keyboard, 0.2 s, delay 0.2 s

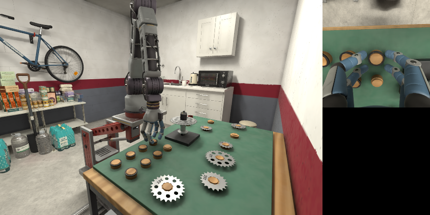R -36 313 647, 0 100 0, 61 0 79, 39, tips 19 -27 146, 18 27 147, -18 27 147, -18 -27 147. Camera 359, 0 24 97, 100 -1 0

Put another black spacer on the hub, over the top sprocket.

> f1
